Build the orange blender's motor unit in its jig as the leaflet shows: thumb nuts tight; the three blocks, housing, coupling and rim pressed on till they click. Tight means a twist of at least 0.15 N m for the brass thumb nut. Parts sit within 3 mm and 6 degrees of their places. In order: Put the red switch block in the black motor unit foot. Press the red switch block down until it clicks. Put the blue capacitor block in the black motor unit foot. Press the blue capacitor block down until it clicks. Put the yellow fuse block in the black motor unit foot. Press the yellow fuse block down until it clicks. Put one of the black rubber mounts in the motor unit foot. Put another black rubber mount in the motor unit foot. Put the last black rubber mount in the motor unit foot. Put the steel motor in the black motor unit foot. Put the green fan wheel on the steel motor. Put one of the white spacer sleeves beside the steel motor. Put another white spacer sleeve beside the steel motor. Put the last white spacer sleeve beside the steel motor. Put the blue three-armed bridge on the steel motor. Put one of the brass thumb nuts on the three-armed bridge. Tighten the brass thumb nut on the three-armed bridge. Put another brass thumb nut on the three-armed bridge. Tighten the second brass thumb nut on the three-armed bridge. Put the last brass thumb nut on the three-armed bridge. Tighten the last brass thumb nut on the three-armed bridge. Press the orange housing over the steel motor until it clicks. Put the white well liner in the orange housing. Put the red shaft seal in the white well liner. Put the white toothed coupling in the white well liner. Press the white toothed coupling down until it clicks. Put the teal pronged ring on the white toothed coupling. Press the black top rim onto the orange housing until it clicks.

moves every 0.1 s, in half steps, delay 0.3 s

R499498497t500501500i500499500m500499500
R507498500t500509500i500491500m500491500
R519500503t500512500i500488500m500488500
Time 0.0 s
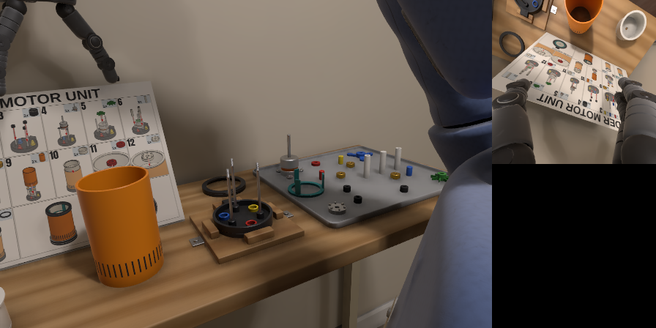C518 R419501391500600500431500428152t500408677i515590678m485590678e535431375

R532500506t500511499i500489499m500489499
R541500509t500508499i500490499m500490499
R540500508t500507500i500489500m500489500
R532500506t500506500i500488500m500488500
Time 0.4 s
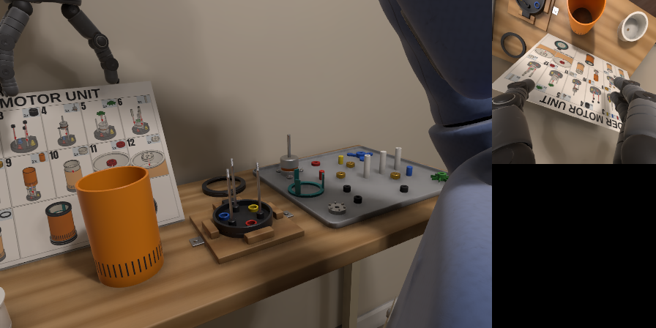C518 R422502392500600500431500428139t500418677i515580679m485580679e537431377

R519500500t500506500i500488500m500488500
Rt500507500i500488500m500488500
R499500497t500508500i500488500m500488500
Rt500508500i500488500m500488500
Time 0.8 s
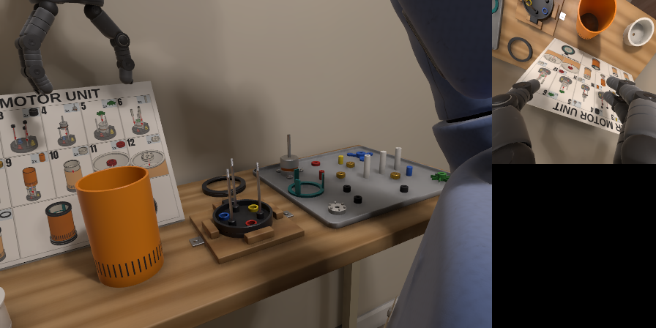C518 R430502394500600500431500428120t500426677i515568678m485568678e545429384

Rt500509500i500488500m500488500
Rt500509500i500488500m500488500
Rt500510500i500488500m500488500
R502496494t500510500i500488500m500488500
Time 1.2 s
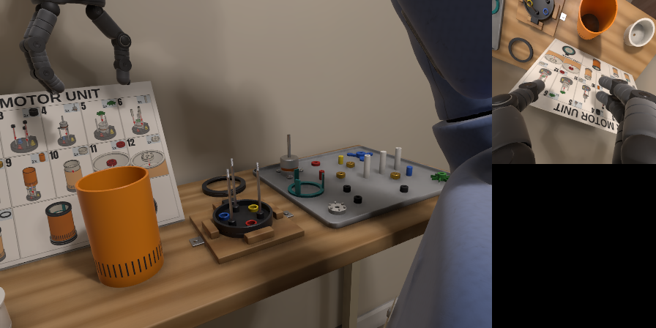C518 R430502394500600500431500428093t500436677i515552678m485552678e546429384

Rt500510500i500488500m500488500
R500496496t500512500i500488500m500488500
Rt500512500i500488500m500488500
Rt500512500i500488500m500488500
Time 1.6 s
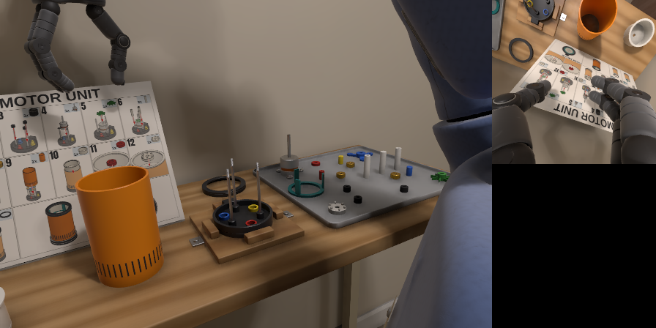C518 R430502394500600500431500428071t500447677i515540678m485540678e546429384

Rt500512500i500495500m500495500
Rt500512500i500495500m500495500
Rt500513500i500497500m500497500
R499500497t500502500i500498500m500498500e496496510
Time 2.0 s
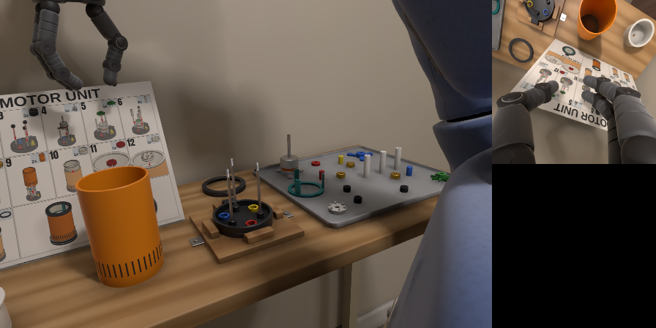C518 R430502394500600500431500428039t500462677i515524678m485524678e546429383

Rt500510496i500490497m500490497e497492517
Rt500504500i500499500m500499500e497492519
Rt500512497i500493498m500493498e498492522
Rt500497501i500504501m500504501e498488525
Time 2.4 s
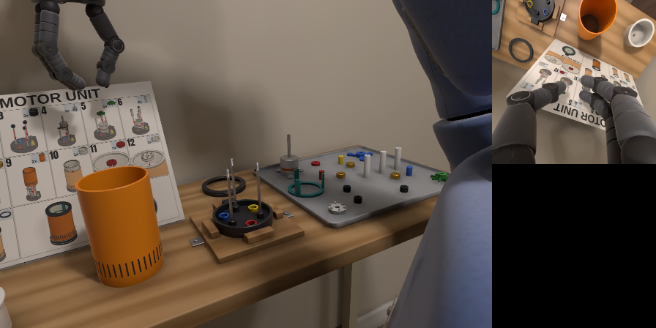C518 R430502394500600500431500427025t500473677i515521678m485521678e546429384

R500498496t500499501e497486527
Re498486529
Re497484531
Re496482533
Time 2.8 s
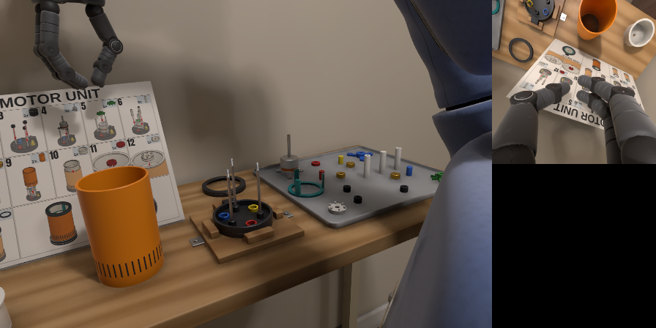C518 R430502394500600500431500428015t500480675i515517677m485517677e546426388

Re495482535
Re495480535
Re494478536
Re494478536
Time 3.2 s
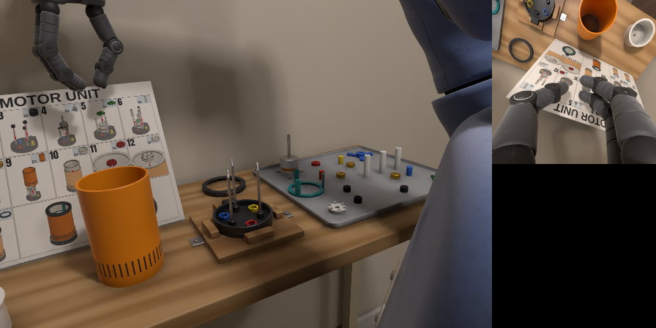C518 R430502394500600500431500428019t500479676i515520678m485520678e546422394

Re494478536
Re492478535
Re491478532
R500500496e491480532
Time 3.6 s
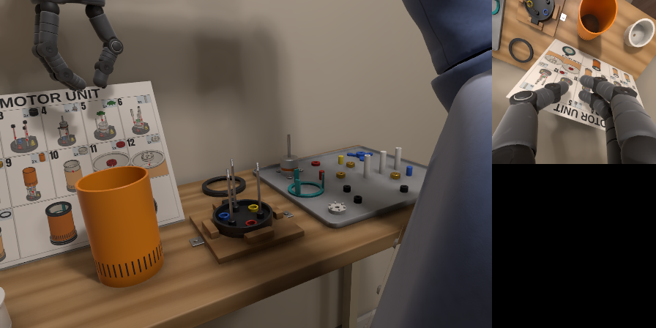C518 R430502394500600500431500428019t500479676i515520678m485520678e545417401

Re492480531
Re491480530
Re490480527
Re488480526
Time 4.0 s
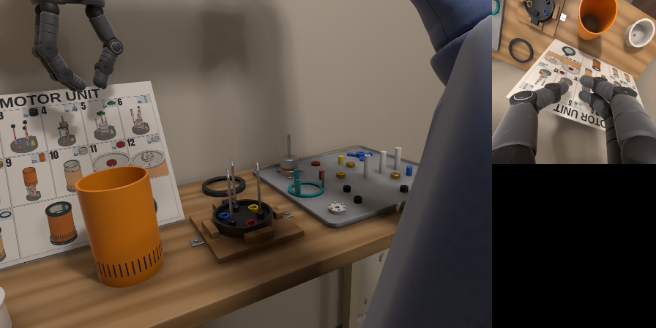C518 R430502393500600500431500428019t500479676i515520678m485520678e544411408

Re488480526
Re490480524
Re490480524
Re488480523
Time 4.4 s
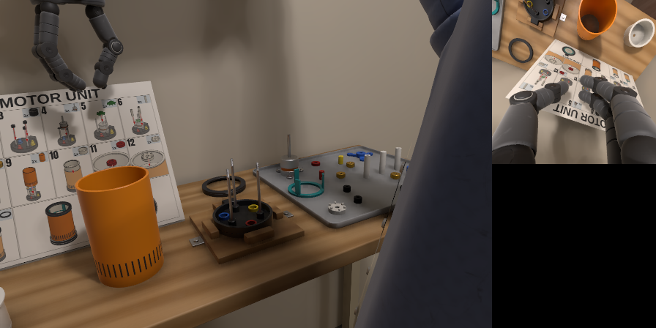C518 R430502393500600500431500428019t500479676i515520678m485520678e543406413

Re488480523
Re488480523
Re486480522
Re487480520
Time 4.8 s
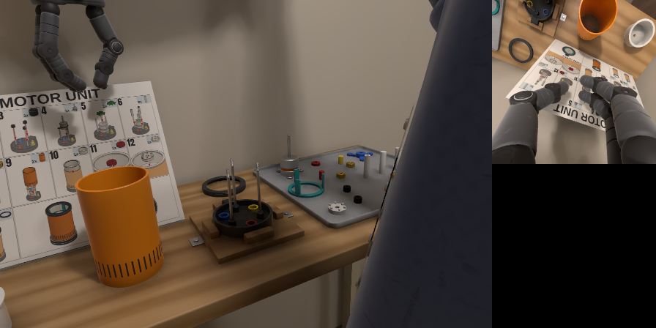C518 R430502394500600500431500428019t500479676i515520678m485520678e541401418

Re487480520
Re486480519
Re486480519
Re487480518
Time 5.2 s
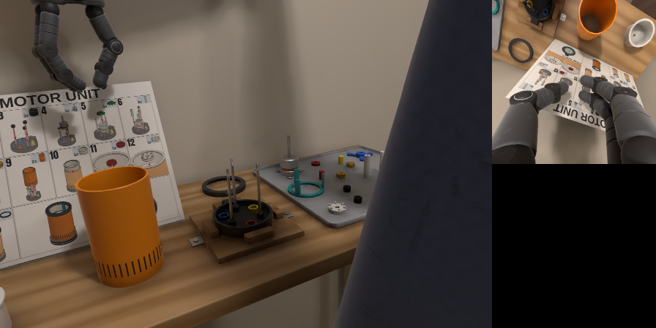C518 R430502393500600500431500427019t500479676i515520678m485520678e539396422

Re487482518
Re489486514
Re490488512
Re491492511
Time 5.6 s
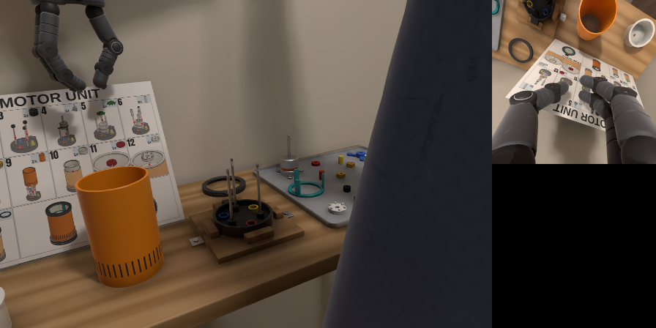C518 R430502393500600500431500427019t500479676i515520678m485520678e536390426

R499496497500500500500e492492509
Re493494507
R500496496
Re494498506
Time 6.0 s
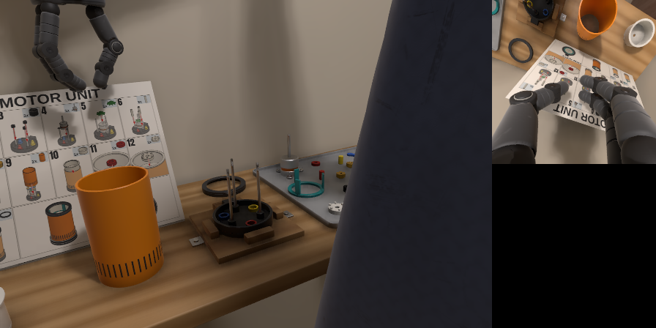C518 R430502394500600500431500428019t500479676i515520678m485520678e534387428

hold
hold
hold
hold
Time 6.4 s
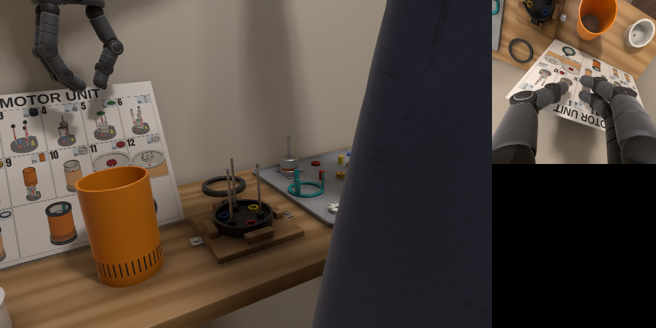C518 R430502394500600500431500428019t500479676i515520678m485520678e533386429

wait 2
Re495498504
hold
Re493498507
Re492496509
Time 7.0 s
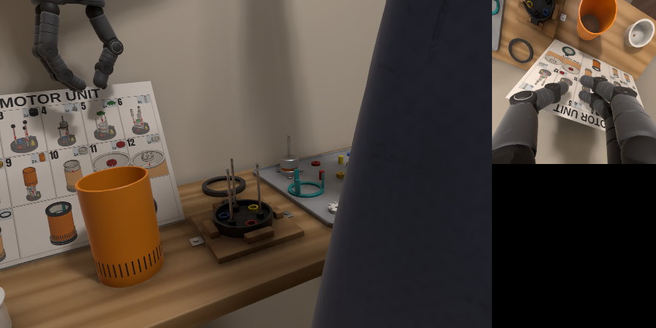C518 R430502393500600500431500428019t500479676i515520678m485520678e533385429

Re490492508
Re490494508
Re490492508
Re489490510
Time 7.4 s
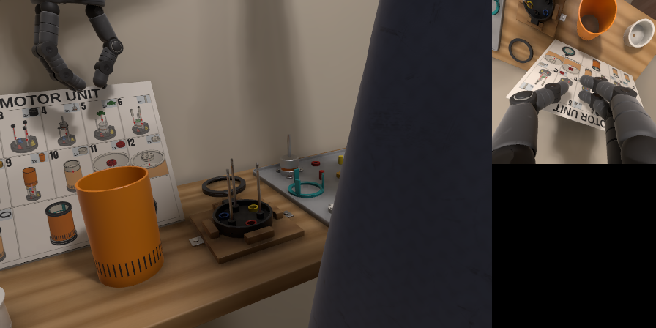C518 R430502393500600500431500428019t500479676i515520678m485520678e532384430

Re488490511
R502500497e485488512
Re485488512
Re485486512
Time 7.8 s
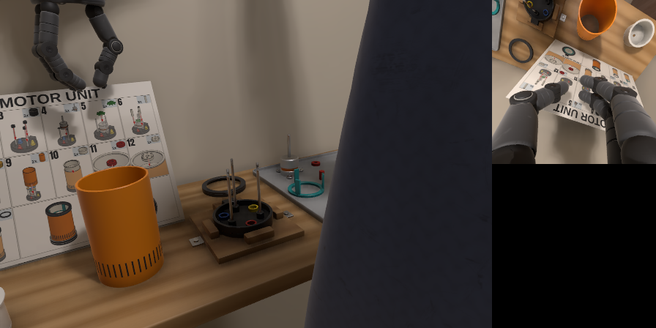C518 R430502394500600500431500428019t500479676i515520678m485520678e530381431

Re484486511
R499498497e483484513
Re483484513
Re483484513
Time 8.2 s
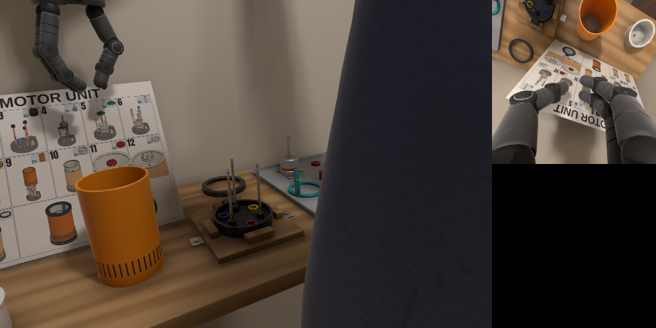C518 R430502393500600500431500428019t500479676i515520678m485520678e528377434

Re483486513
Re483486513
R500498496e482486510
Re482486510
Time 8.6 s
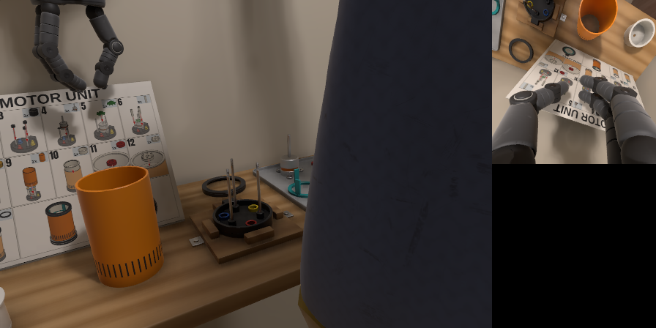C518 R430502394500600500431500428019t500479676i515520678m485520678e524373436

Re484486511
Re484486511
Re482488510
Re482488510
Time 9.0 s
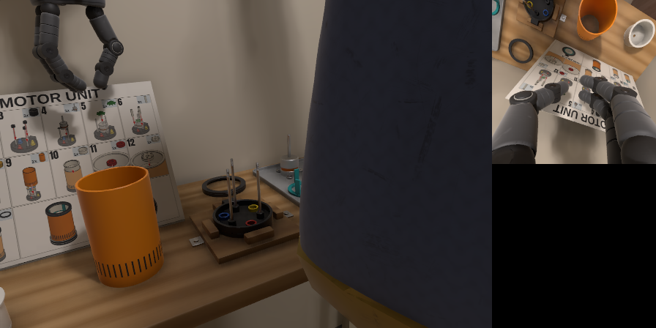C518 R430502393500600500431500428019t500479676i515520678m485520678e521369438

Re482486510
R502498497e482486510
Re482486510
Re483486508
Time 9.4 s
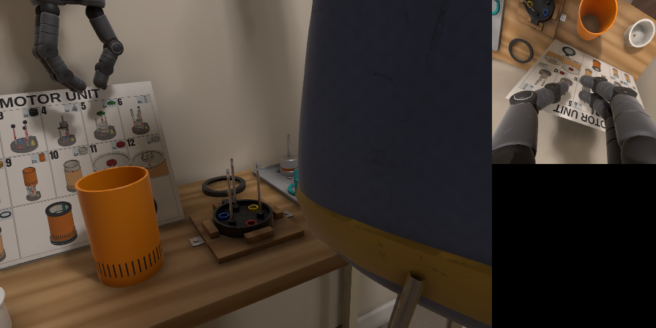C518 R430502393500600500431500428019t500479676i515520678m485520678e517365439

Re483488508
Re483488508
Re481488507
Re481488507
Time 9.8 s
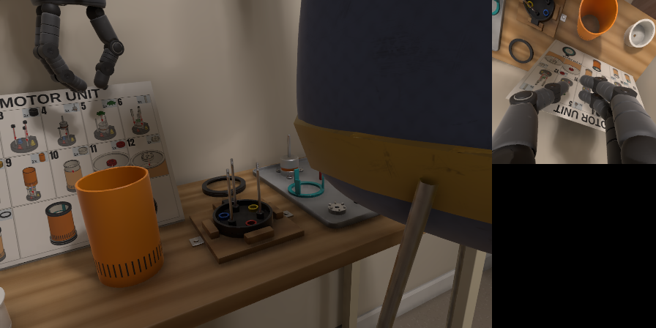C518 R430502394500600500431500428019t500479676i515520678m485520678e514361441

Re484490507
Re487494506
Re488494504
Re491494504
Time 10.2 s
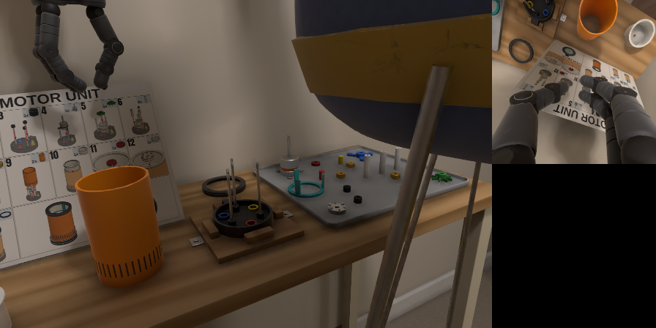C518 R430502394500600500431500428019t500479676i515520678m485520678e510357442

Re491496504
Re491498504
Re492498505
R499496497
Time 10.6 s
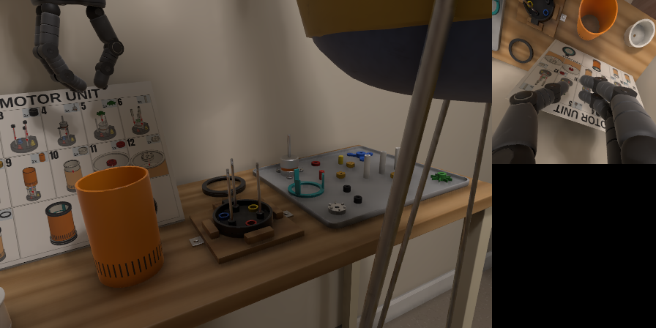C518 R430502394500600500431500428019t500479676i515520678m485520678e507355443

Re496500502
hold
hold
hold
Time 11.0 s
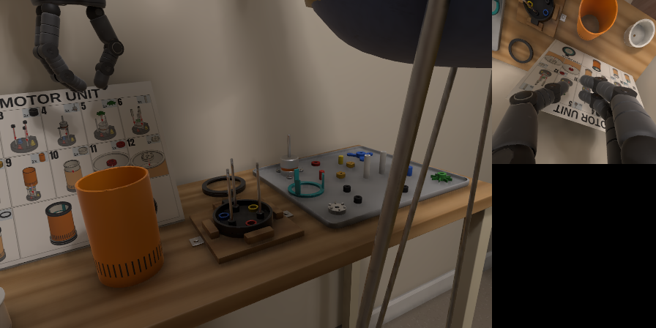C518 R430502394500600500431500428019t500479676i515520678m485520678e506353443

hold
hold
R498496499 B499500500
R496496502 B497500500
R493496503 B495500500
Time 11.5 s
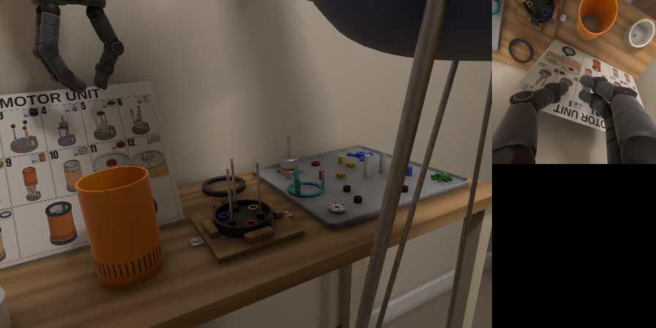C518 R430502394500600500431500428019t500479676i515520678m485520678e506353443

R492496505 B493500500
R489498507 B491500500
R486498510 B490500500
R483498513 B488500500
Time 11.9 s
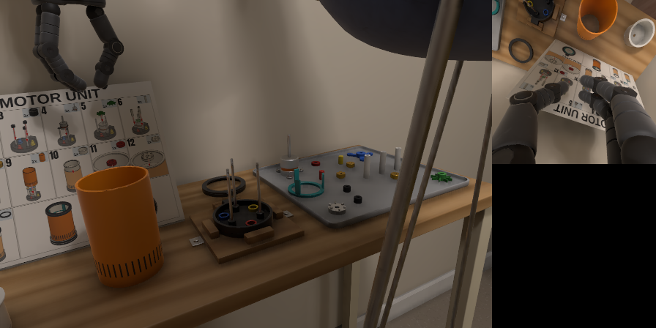C518 R430502394500600500431500428019t500479676i515520678m485520678e507353442

R480498516 B487500500
R480498516 B486500500
R479496518 B485500500
R479498518e489504495 B485500500
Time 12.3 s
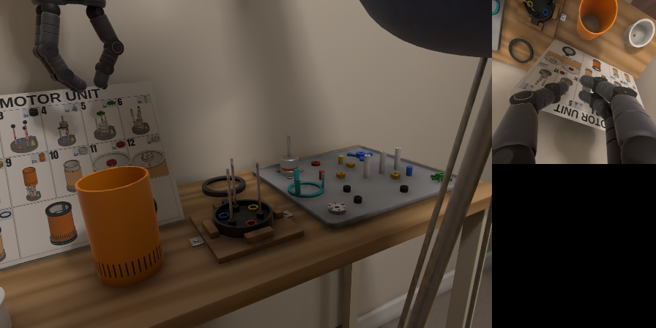C518 R430502394500600500431500428019t500479676i515520678m485520678e509354439

R477498518 B484500500
R477498518 B484500500
R479498518 B485500500
R479496518 B485500499
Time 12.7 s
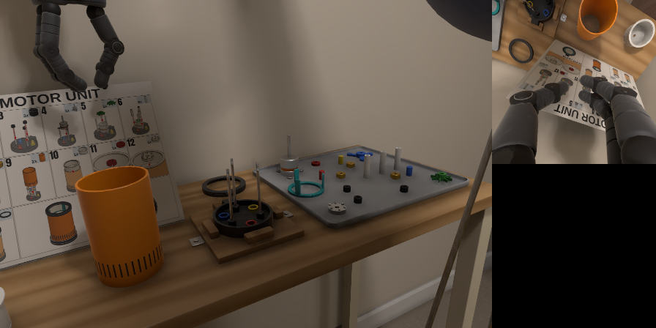C518 R430502394500600500431500428019t500479676i515520678m485520678e513355435

R479496518 B486500499
R482496514 B487500500
R483498513 B488500500
R486500510 B489500500
